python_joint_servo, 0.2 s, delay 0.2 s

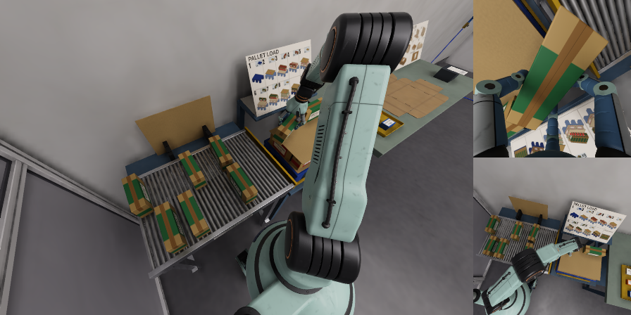R joints 43 35 92 15 45 -74, 428 -368 176, 15 3 -99, 93 34 15, 60, tips 0 -48 147, 28 18 145, -28 18 145. Torso joints 306. Base. Head -31 55. Camera 32 172 748, 49 -30 -82, -52 -85 0
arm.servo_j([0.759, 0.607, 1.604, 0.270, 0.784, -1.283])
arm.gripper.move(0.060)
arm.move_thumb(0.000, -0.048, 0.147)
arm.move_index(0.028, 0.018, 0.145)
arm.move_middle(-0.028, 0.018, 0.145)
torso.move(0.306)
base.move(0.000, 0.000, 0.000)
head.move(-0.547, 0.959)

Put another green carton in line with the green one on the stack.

arm.servo_j([0.807, 0.704, 1.468, 0.381, 0.749, -1.079])
arm.gripper.move(0.045)
arm.move_thumb(0.000, -0.018, 0.139)
arm.move_index(0.022, -0.003, 0.139)
arm.move_middle(-0.023, -0.002, 0.140)
